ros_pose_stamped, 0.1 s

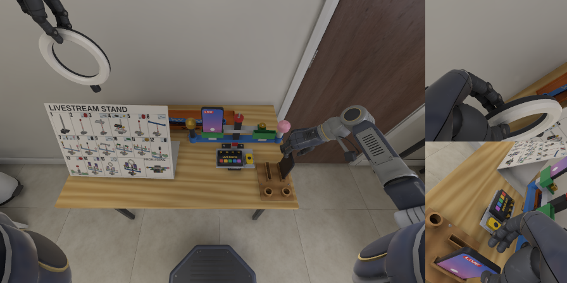R 483 -310 176, 10 0 -99, 2 100 0, 34, tips 15 22 124, 24 71 126, 6 71 125, -10 40 66, -21 39 59. L 577 362 578, 0 0 -100, -100 -1 0, 16, tips 16 -30 125, 24 -61 126, 7 -62 125, -10 -43 56, -22 -42 51. Base. Head 0 55. Camera 107 0 803, 57 0 -82, 0 -100 0
right_pose: {position: {x: 0.4827, y: -0.3096, z: 0.1758}, orientation: {x: 0.010, y: 0.999, z: 0.001, w: 0.051}}
right_gripper: {position: 0.0337}
right_thumb: {thumb_x: 0.0147, thumb_y: 0.0223, thumb_z: 0.1243}
right_index: {index_x: 0.0241, index_y: 0.0708, index_z: 0.1258}
right_middle: {middle_x: 0.0061, middle_y: 0.0712, middle_z: 0.1251}
right_ring: {ring_x: -0.0098, ring_y: 0.0404, ring_z: 0.0659}
right_little: {little_x: -0.0211, little_y: 0.0392, little_z: 0.0593}
left_pose: {position: {x: 0.5773, y: 0.3617, z: 0.5779}, orientation: {x: -0.710, y: 0.704, z: 0.001, w: 0.001}}
left_gripper: {position: 0.0162}
left_thumb: {thumb_x: 0.0157, thumb_y: -0.0300, thumb_z: 0.1247}
left_index: {index_x: 0.0237, index_y: -0.0607, index_z: 0.1257}
left_middle: {middle_x: 0.0067, middle_y: -0.0617, middle_z: 0.1251}
left_ring: {ring_x: -0.0099, ring_y: -0.0433, ring_z: 0.0556}
left_little: {little_x: -0.0219, little_y: -0.0422, little_z: 0.0510}
base: {forward: 0.0000, left: 0.0000, turn_left: 0.000}
head: {pan: -0.001, tilt: 0.963}

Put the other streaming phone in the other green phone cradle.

right_pose: {position: {x: 0.4813, y: -0.3135, z: 0.1732}, orientation: {x: 0.002, y: 0.999, z: 0.002, w: 0.051}}
right_gripper: {position: 0.0334}
right_thumb: {thumb_x: 0.0148, thumb_y: 0.0221, thumb_z: 0.1240}
right_index: {index_x: 0.0240, index_y: 0.0712, index_z: 0.1255}
right_middle: {middle_x: 0.0061, middle_y: 0.0712, middle_z: 0.1250}
right_ring: {ring_x: -0.0099, ring_y: 0.0404, ring_z: 0.0657}
right_little: {little_x: -0.0217, little_y: 0.0390, little_z: 0.0593}
left_pose: {position: {x: 0.5769, y: 0.3619, z: 0.5784}, orientation: {x: -0.710, y: 0.704, z: 0.001, w: 0.001}}
left_gripper: {position: 0.0012}
left_thumb: {thumb_x: 0.0209, thumb_y: -0.0591, thumb_z: 0.1136}
left_index: {index_x: 0.0204, index_y: -0.0409, index_z: 0.1170}
left_middle: {middle_x: 0.0064, middle_y: -0.0535, middle_z: 0.1219}
left_ring: {ring_x: -0.0100, ring_y: -0.0427, ring_z: 0.0558}
left_little: {little_x: -0.0214, little_y: -0.0417, little_z: 0.0513}
